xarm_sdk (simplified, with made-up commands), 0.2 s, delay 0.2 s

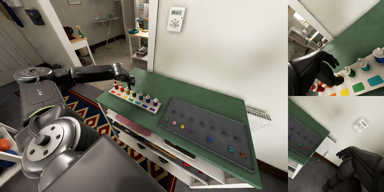R 376 -427 283, 0 0 -100, 100 0 0, 81, tips 13 -10 103, 18 89 104, 3 90 105, -11 90 102, -24 88 86. L 471 437 119, 1 1 -100, -95 -33 -1, 32, tips 12 -16 104, 20 -61 106, 5 -62 105, -8 -34 55, -18 -33 50. Base. Head 38 46. Camera 115 49 560, 55 43 -72, 61 -79 0
right.set_servo_cartesian([375.8, -426.9, 282.8, -179.8, 0.0, 90.0])
right.set_gripper_position(850)
right.move_thumb(12.5, -10.4, 103.3)
right.move_index(17.7, 89.0, 104.3)
right.move_middle(3.3, 89.6, 105.3)
right.move_ring(-10.5, 89.9, 102.2)
right.move_little(-23.7, 87.8, 85.8)
left.set_servo_cartesian([471.1, 437.2, 119.3, -179.6, 0.2, -71.0])
left.set_gripper_position(342)
left.move_thumb(12.0, -16.5, 104.4)
left.move_index(19.7, -61.1, 105.7)
left.move_middle(4.9, -61.9, 105.0)
left.move_ring(-8.1, -34.1, 55.1)
left.move_little(-17.9, -32.9, 49.8)
base.move(0.0, 0.0, 0.0)
head.move(37.8, 45.8)

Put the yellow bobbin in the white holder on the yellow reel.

right.set_servo_cartesian([375.4, -426.9, 282.9, -179.9, -0.1, 90.0])
left.set_servo_cartesian([471.9, 319.8, 118.7, -179.8, 0.2, -77.7])
left.set_gripper_position(340)
left.move_thumb(12.2, -16.9, 104.4)
left.move_middle(4.9, -61.1, 104.9)
left.move_ring(-8.0, -33.9, 54.8)
left.move_little(-17.6, -33.1, 49.4)
base.move(0.0, 0.1, 0.0)
head.move(37.7, 45.8)
